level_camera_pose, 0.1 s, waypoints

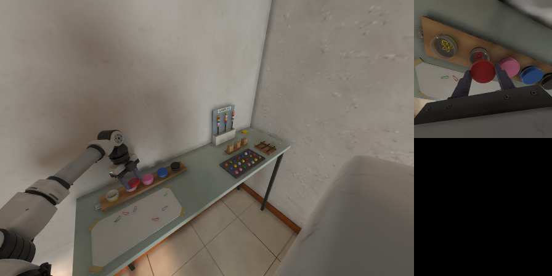R -338 490 440, 12 99 -5, 33 1 94, 52. Base. Camera 552, 0 51 86, 100 0 0
R416623360512599495533501594052 B500500500

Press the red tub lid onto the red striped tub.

R410624361512599495533501594044 B500501500
